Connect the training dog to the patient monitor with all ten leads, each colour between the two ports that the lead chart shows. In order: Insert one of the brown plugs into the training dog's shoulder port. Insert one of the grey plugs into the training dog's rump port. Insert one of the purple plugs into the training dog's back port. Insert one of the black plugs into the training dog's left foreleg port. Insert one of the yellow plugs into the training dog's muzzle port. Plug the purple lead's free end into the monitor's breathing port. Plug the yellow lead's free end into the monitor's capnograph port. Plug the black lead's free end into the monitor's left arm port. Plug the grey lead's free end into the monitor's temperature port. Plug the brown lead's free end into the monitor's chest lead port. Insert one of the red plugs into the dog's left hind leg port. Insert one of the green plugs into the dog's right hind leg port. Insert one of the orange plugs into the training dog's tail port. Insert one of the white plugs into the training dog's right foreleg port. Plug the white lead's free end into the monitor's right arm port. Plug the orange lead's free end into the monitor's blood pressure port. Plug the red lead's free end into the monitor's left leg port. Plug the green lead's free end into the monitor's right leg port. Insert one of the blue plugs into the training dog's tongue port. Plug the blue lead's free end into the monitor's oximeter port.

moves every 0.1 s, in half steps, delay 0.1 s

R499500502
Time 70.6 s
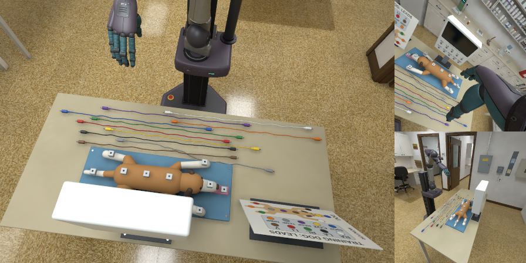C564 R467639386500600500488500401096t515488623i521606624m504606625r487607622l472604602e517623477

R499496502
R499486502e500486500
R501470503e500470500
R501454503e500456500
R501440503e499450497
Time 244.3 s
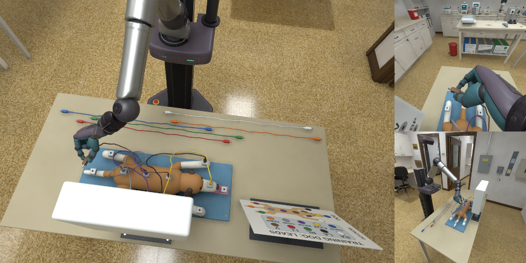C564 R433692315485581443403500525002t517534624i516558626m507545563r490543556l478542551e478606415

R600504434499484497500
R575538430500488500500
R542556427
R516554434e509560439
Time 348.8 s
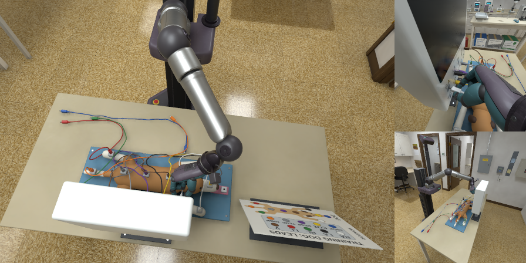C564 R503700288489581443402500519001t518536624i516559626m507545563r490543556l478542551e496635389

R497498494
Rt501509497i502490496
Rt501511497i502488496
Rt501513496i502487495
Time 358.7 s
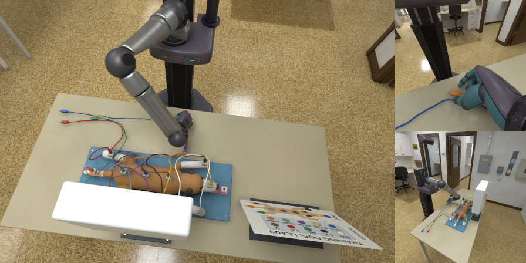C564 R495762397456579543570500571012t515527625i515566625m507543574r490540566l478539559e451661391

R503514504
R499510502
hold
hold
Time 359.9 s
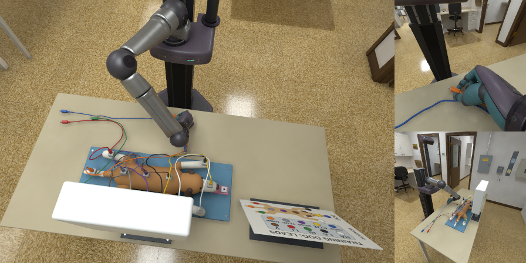C564 R495763397457579544570500571002t517534625i516559627m507543574r490540566l478539559e452662390

Rt500517494i503483493m500500497r500500497l501500497
Rt500519493i503482493m500500497
Rm500500497r500500497l501500497
Rm500500497r500500497l501501497
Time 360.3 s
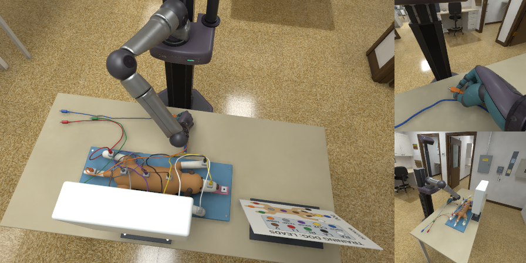C564 R495764397456579543570500571000t517535624i517558626m507543571r490540563l479539556e452662390

Rt500517494m500500497
Rm500500497r500500497l500500498
R498502503m500500497l500500498
R498492503m500500497r500501497
R498478503
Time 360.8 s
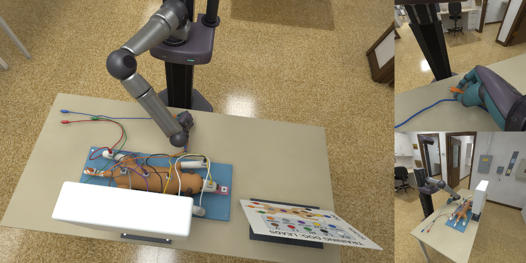C564 R495763397456579543570500571000t516535624i517558626m507543566r491540559l479540553e451662390

R499456502t501515495i502485494m500500497l500501499
R498434499500498500500t501509497i501490496m500501498r499501498l500501499
R498408492500488500500t501507498i500491497
R496388486500478500500i501491497r499501499l500501499
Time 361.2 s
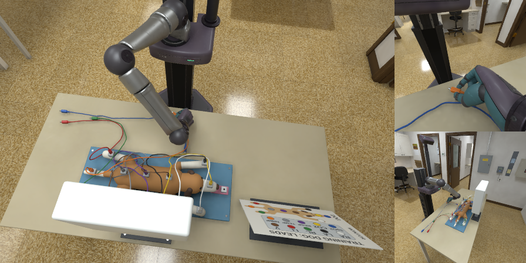C564 R495754397456579542569500572001t516535624i516558626m507544563r490541557l479541552e451655392

R496386477500464500500r500502500
R496392475500456500500t502510497i502489497
R494400469500452500500t502512496i502488496r500501500
R494402469502450501500t502514496i502486495r500500499e534450505
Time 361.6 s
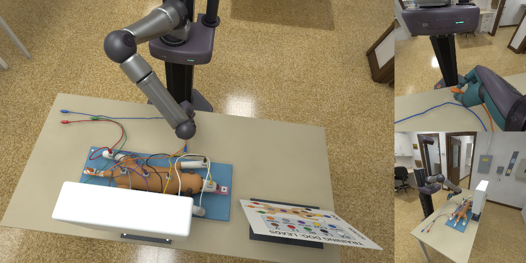C564 R494734391447580529548500588001t516535624i516558626m507544563r490543557l478541551e455643394

R492402468502450501500t502515495i502485494m500501499
R492404468502450501500t502517494i503483493
R492404468500450500500t502518494
R492404468500448500500
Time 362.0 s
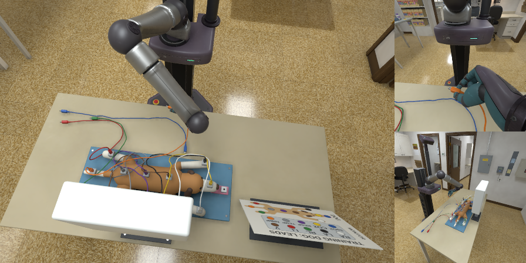C564 R492720385441580515525500597001t516535624i516558626m507545562r490543556l478541551e460634396

R492404468500448500500e541434525
R492406468500448500500e552422534
R491410467500450500500t502515495i502485494e561414543
R490418465502450501500t502513496i502487495e563416547
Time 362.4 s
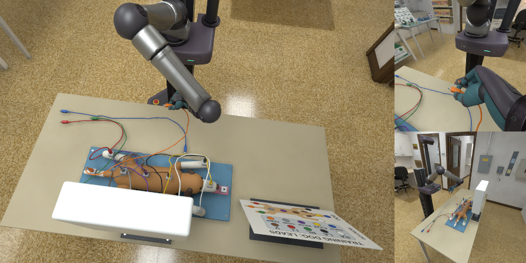C564 R491705379440580497495500600001t516535624i516558626m507545562r490543556l478541551e468622401

R484440459502450501500t502511496i502488496e561430543
R481462453500450500500t502509497i502490497e558444536
R477480446500450500500i501491497e545460530
R476490443500448500500t501508498
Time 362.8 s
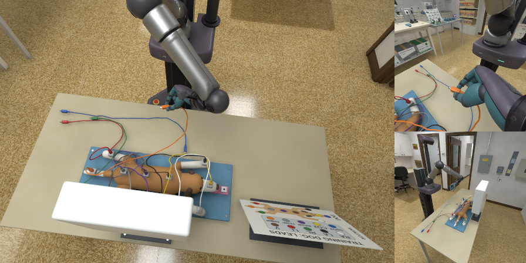C564 R489697371443580481467499594002t517535624i516558626m507545562r490543556l478541551e477612408

R475496443500448500500t501510497i502489496
R475498443500448500500t501511497i502488496
R475498443498450499500t501514496i502487496
R475498443498450499500t501516495i502485495
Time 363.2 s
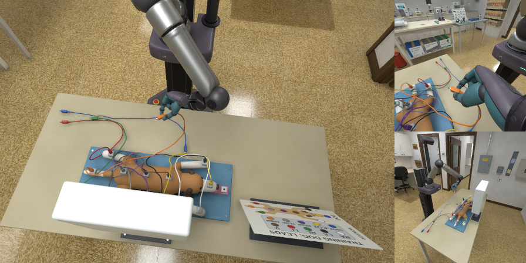C564 R485697359453580464438499579001t517535624i516558626m507545562r490543556l478541551e478610410

R475498443498448499500t501517494i503483493
R473498442500448500500i503482493
R474498440501448498500
R470498438501450498500
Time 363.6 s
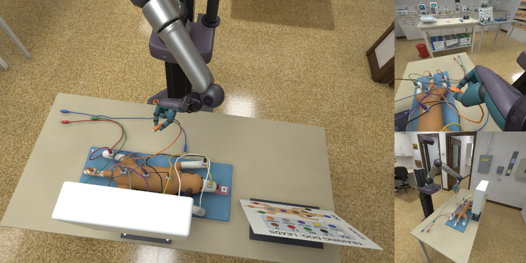C564 R481697348466581452418499557001t517535624i516558626m507545562r490543556l478541551e475608412

R465500423498452499500
R457504408498454499500
R449510390498460499500
R444512378498466499500
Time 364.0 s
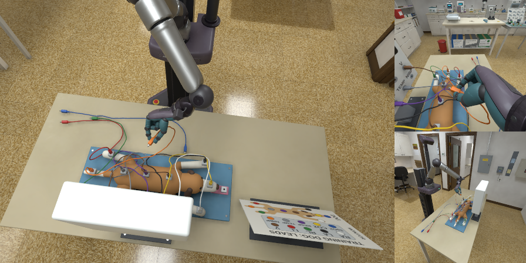C564 R475698332479581445406500535001t517536624i516558626m507545562r490543556l478541551e471609413

R440516373498470499500
R439522375498474499500
R438548390498480499500
R434572409498486499500
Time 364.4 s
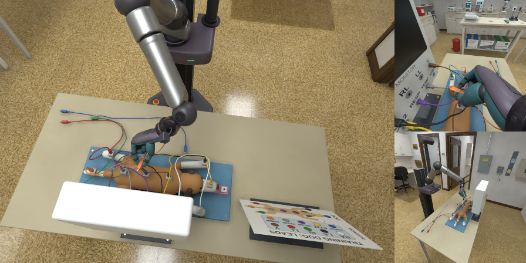C564 R467701313487581443403500522001t517536624i516558626m507545562r490543556l478541551e466617406

R417582431
R401574447
R397552459
R409530466e461544488
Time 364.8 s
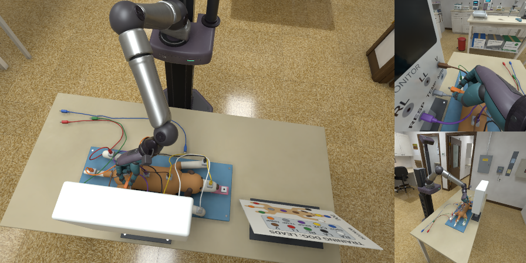C564 R453713302489581443402500519001t517536624i516558626m507545562r490543556l478541551e461627400

R439514478t500518494i503482493
hold
R488500498t499512496i502487495
Rt500508497i502491497
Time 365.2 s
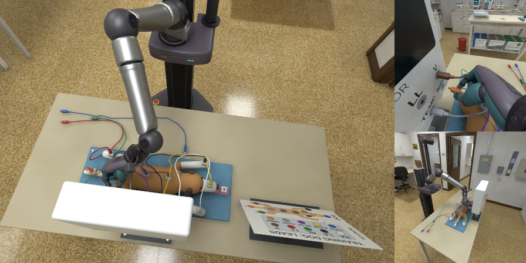C564 R445715299489581442402500519001t516535625i516558626m507545562r490543556l478541551e457631399

R499498502500500500500
Rm500500501
hold
R499498497
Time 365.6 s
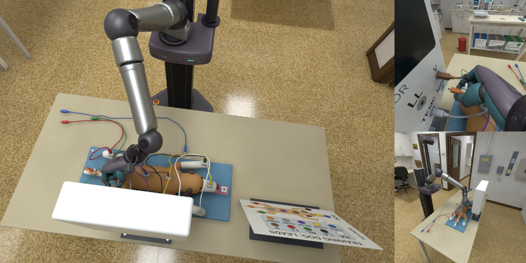C564 R445715299489581442402500519002t515535624i517558626m507545563r490543556l478541551e457631399

R501494487
R502492480
R502492480
R500494484
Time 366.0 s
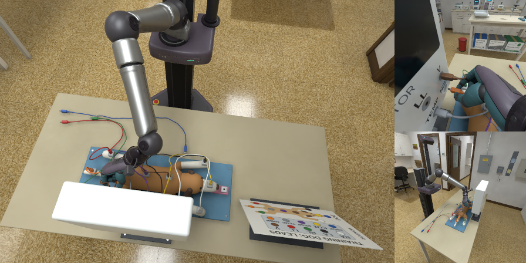C564 R445715296489581442402500519002t515535624i517558626m507545563r490543556l478541551e458632398

R499496486t500511497i501489496
R499498490t501513497i502487496
R499498493t501514496i502485495
Rt502516495i502484494
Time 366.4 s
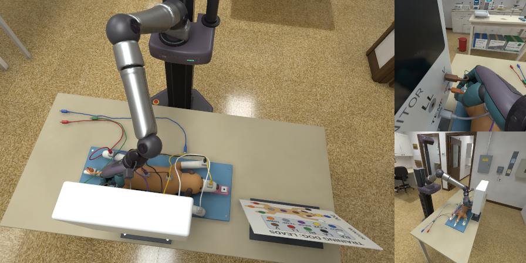C564 R445714295489581442402500519001t514536624i516559626m507545563r490543556l478541551e458634397

Rt503517494i503481493m500500499
Rt503518494
hold
Ri503480492
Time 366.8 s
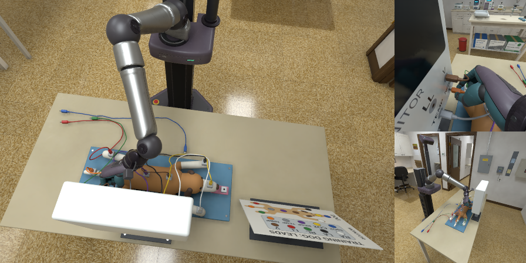C564 R445714295489581442402500519000t513537624i517559626m507545562r490543556l478541551e458634397

hold
Rt504521492i503476490m500500501
Rt505531485i504466482
Rt506534482i506463479
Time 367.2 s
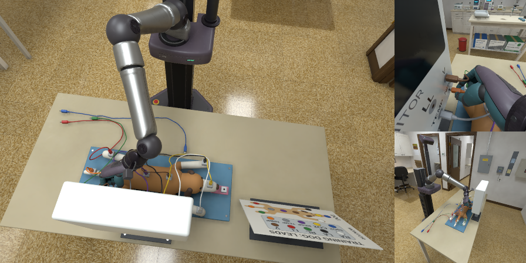C564 R445714294489581442402500520000t513537624i516559626m507545563r490543556l478541551e458634397

R505498496t507535482
R508498490
R510500485m500500499
R512502482
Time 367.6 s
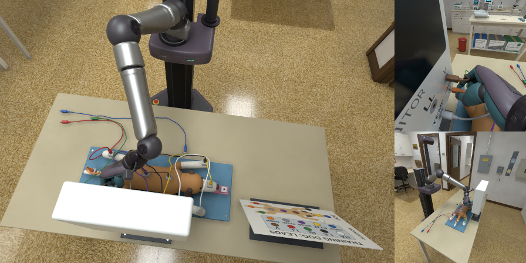C564 R445714294488581443402500520000t512538624i516559626m507545563r490543556l478541551e459635396

R513502480
R512500482
R508500482
R504500484
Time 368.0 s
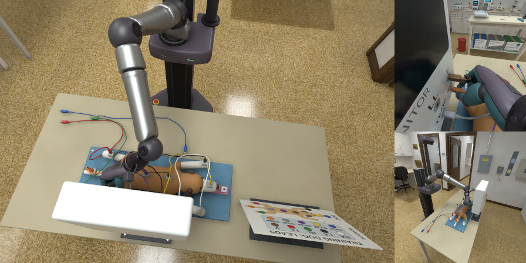C564 R445714292488581443402500520000t512539623i516560626m507545562r490543556l478541551e460636395

R501502489
R499502490
R499502490
hold
hold
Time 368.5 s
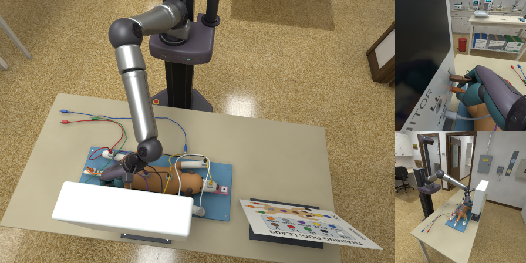C564 R445714292488581443402500520000t512539623i516560626m507545562r490543556l478541551e459636395

R500502496
R500500500
R498500503
R498500508
hold
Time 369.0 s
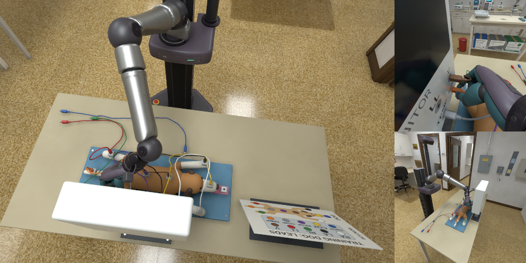C564 R445714293489581442402500520000t513539624i516559626m507545562r490543556l478541551e459635396

hold
hold
R498498503
hold
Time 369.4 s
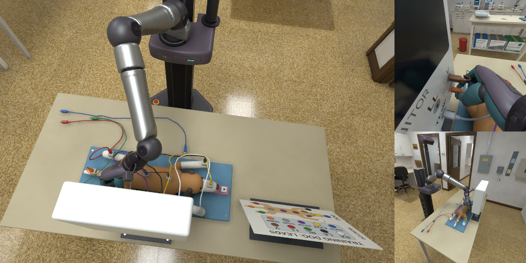C564 R445714293489581442402500519000t514538624i516559626m507545562r490543556l478541551e459635396

Rt505531485i506464482
Rt504524490i504472487r500501499l500501499
Rt503516494i503479492m500500499
R500498504t503520492i503476490
Rt504524490i504472488l500500501
Rt503518494i502479492
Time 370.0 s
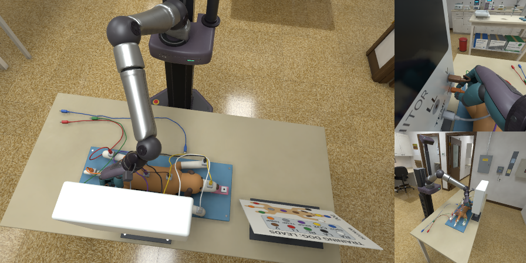C564 R444714293489581442402500519000t514537624i518559626m507545562r490543555l478542550e458635397

Rt503521492i503476490m500500501
Rt504525490i505473488
Rt504529487i506470485
Rt505532485i507467483
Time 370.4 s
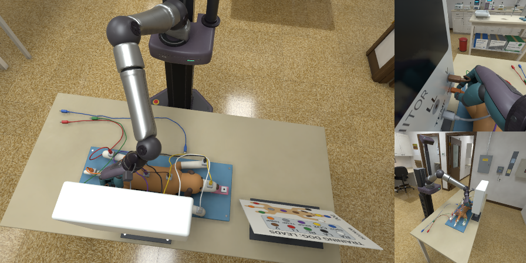C564 R444714293489581442402500519000t514536624i516558626m507545563r490543555l478542551e458635397

Rt505529487i506470485m500500501r500499501l501499501
Rt503515494i503485493m499499505r500499502l500500502
Rt501498499i500502498m499499508r500496506l501497505
Rt501492500i499508499m499499509r500498509l501498504
R498496503t500491500i498509499l501499503
Rt500492500i498508500m500499504l500500502
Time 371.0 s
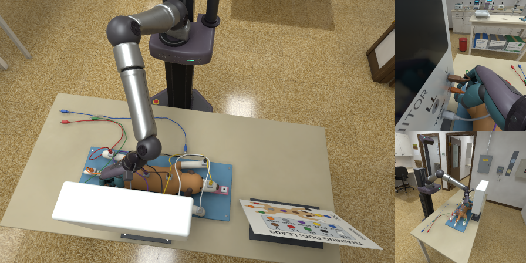C564 R445714294489581442402500519011t515529624i515565625m506544573r490540565l479540556e458634397

Rt500497500i499506500m500500502r500500502
Rl500500502
R499492506t500501501i499502501
R501476514t500501500l500500502
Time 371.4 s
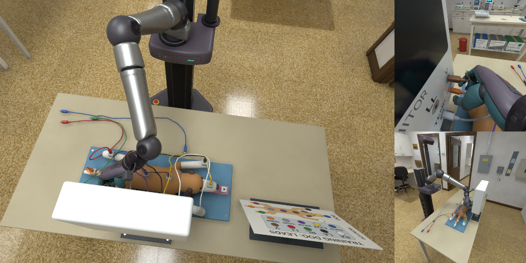C564 R444714294489581442402500519014t515527624i515569625m506544574r490540566l478540558e458634397

R502460522i499500501
R502450529i500498500
R503442540l501499501
R499434559500502500500i500497499
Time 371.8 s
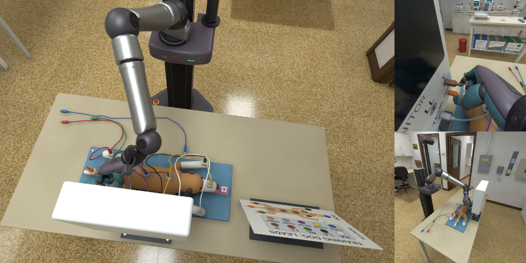C564 R445707298489581442402500519013t515528624i514568626m506544574r490540566l478539559e458628401

R489444578500510500500
R466470595500522500500i500497500
R444504601500532500500i500499500
R428526602500538500500
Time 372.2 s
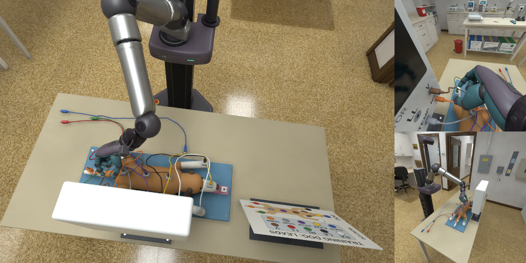C564 R440701311483581443404500528012t515528624i515566626m506544574r490540566l479539560e456619410

R420532602500542500500
R416526602499544502500
R412516605499546502500
R413508603499548502500
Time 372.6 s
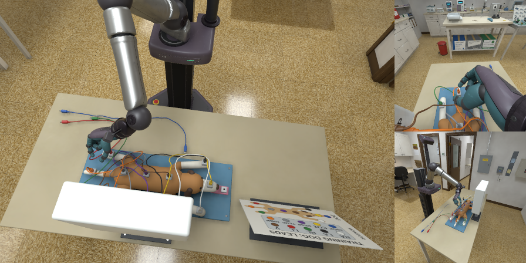C564 R426705328470580448414500551012t515528624i515566625m506544574r490540566l479539560e453616414

R412502605500548500500
R413500603502546501500
R412500605502546501500
R412500602499546502500
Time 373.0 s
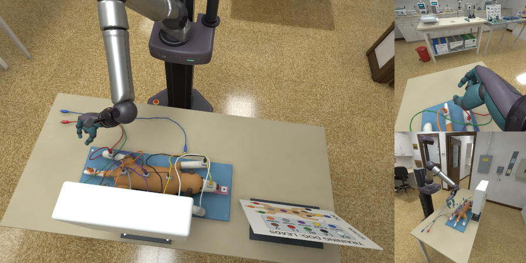C564 R411706345457580458430500572012t515528624i515566625m506544574r490540566l479539560e450614419

R412500602499548502500
R412500602499548502500e468502528
R413506603500546500500e465508526
R415520599500544500500
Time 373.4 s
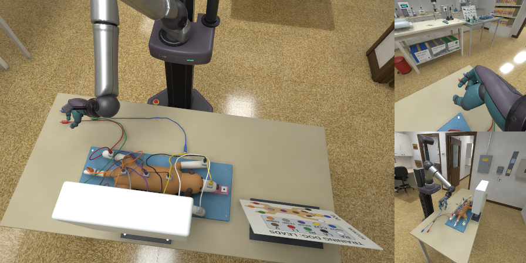C564 R396706363447579471452500588012t515528624i515566625m506544574r490540566l479539560e445614424

R422542592500540500500
R432572577500536500500
R443596566500530500500
R449610559499528502500
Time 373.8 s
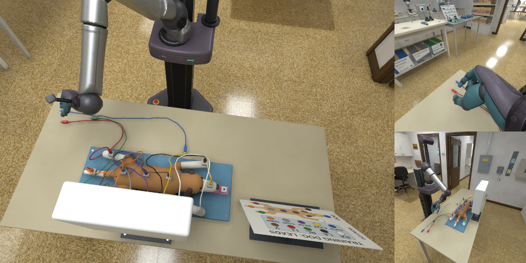C564 R383716376442580483472500596012t515528624i515566625m506544574r490540566l479539560e438620424

R453614556501526503500
R454616554501524503500
R458618547500520500500
R461622538500516500500
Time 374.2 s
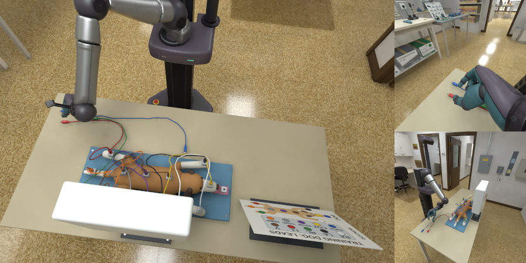C564 R375736385439579491486500599012t515528624i515566625m506544574r490540566l479539560e430633420

R469616524500510500500
R474602513
R484574505
R492542502
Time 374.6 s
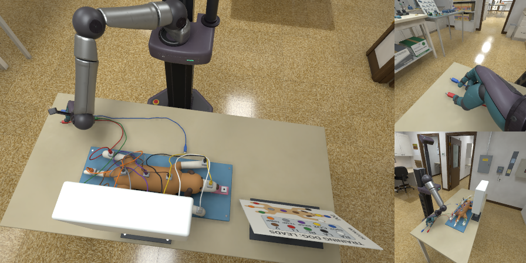C564 R370754388439579494490499600012t515528624i515566625m506544574r490540566l479539560e426647416

hold
hold
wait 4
R504498500
hold
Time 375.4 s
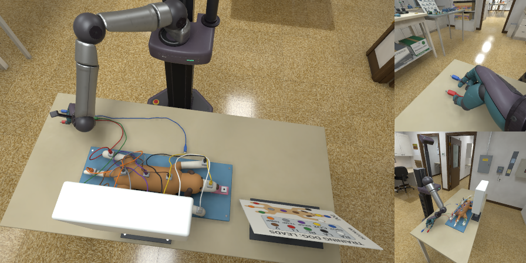C564 R370756388439579494490500599012t515528624i515566625m506544574r490540566l479539560e425649416

R504498500
hold
hold
R506502501500508500500
R508506502500514500500
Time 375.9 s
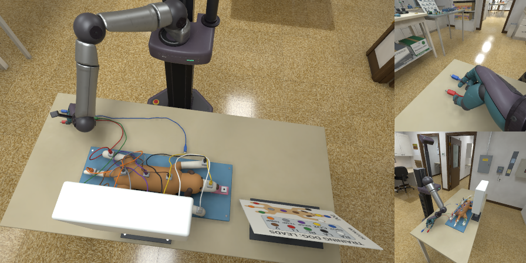C564 R370756388439579495491500600012t515528624i515566625m506544574r490540566l479539560e425649415

R502514501
R490520501499508502500
R483524502
R478526502
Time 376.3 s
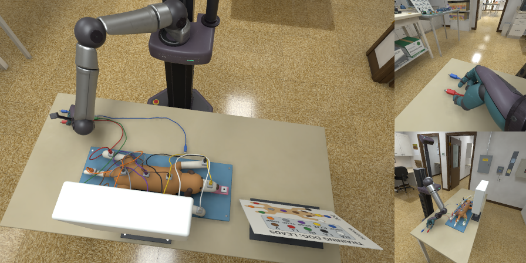C564 R369759388438579498497500600012t515528624i515566625m506544574r490540566l479539560e425654414

R478526502
R481526501
R488518500
hold
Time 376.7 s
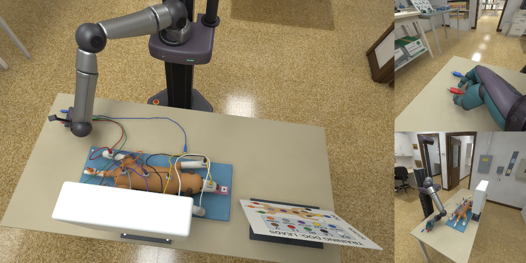C564 R366763388438579498497500600012t515528624i515566625m506544574r490540566l479539560e424658414

hold
hold
Rt499503500i500496500
hold
Rt499504500i500495500
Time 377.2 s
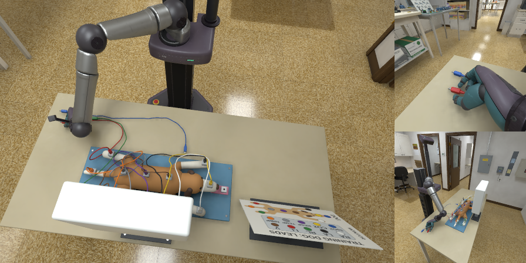C564 R366763388438578498497500600009t516529624i515564625m506544574r490540566l479539560e424659414

Rt499504500i500495500
Ri500495500
Rt499504500i500494500
Rt499504500i501494500
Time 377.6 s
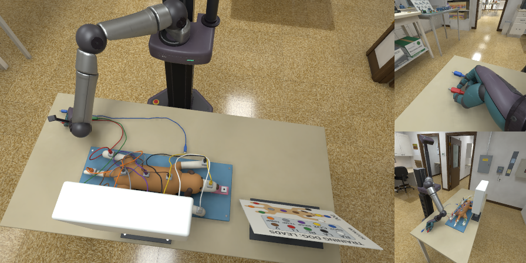C564 R366763388438578498497500600004t516533624i516559626m506544574r490540566l479539560e424659414

Rt499502500i500497500
Rt500506498i501493497m500500499r500500499l500500499
Rt500512496i502487495m500500497r500500497l500500498
Rt501517494i503482493l501500497
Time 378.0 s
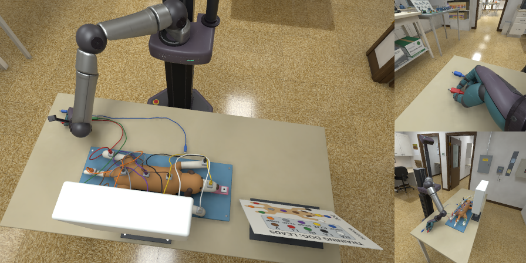C564 R366763388438578498497500600002t516534624i516557626m506544572r490540564l479539558e424659414

R501502503m500500497r500500497
Rt500517494i503483493m500500497r500500497l501501497
Rm500500497r500500497
R501500503m500500497r500500497l500500498
R501490503m500500497r500500497l500500498
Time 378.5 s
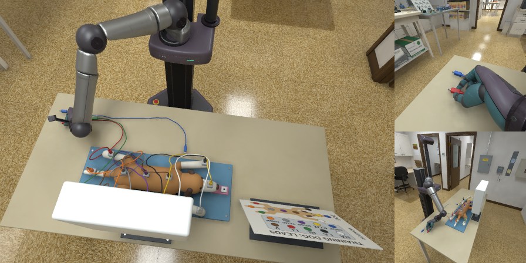C564 R366763388438579498497500600001t516534624i516556625m506544569r491540560l479540555e424659414

R501478503
R502456501t501514495i503486495m500500497r500501497l500501498
R504434500500498500500t501509497i502491497m500500497l500501498
R507406495500492500500t500508498i501493498
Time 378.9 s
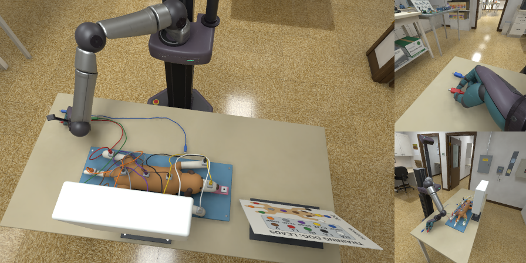C564 R365759388438579498497500600001t515534624i517557626m506544566r491540558l479540553e424654415

R511384488500484500500m500501498r499502499l500501499
R517368477500474500500t501508498
R524364470501466498500t501509498i501491497
R528362465501460498500t501508498e537388545
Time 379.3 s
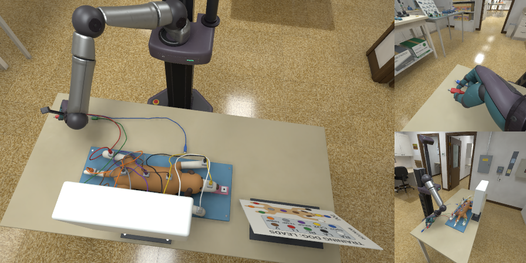C564 R368738384439579490484500599002t515534624i516557626m506545563r490542556l478541551e428637420

R529362464501456498500
R529364464500456500500m500499500
R530364462500454500500
R534366459502454501500
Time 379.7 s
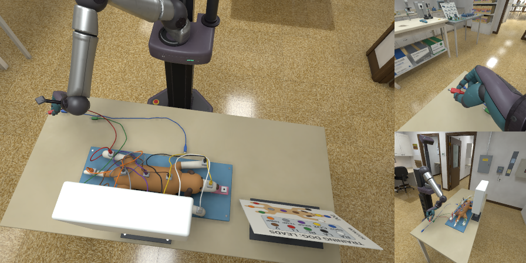C564 R372718378444579477463500593002t515534624i516557626m506545563r490542556l478541551e436619428

R541372459502454501500
R565400456501452498500
R590434454501452498500
R612464455501452498500
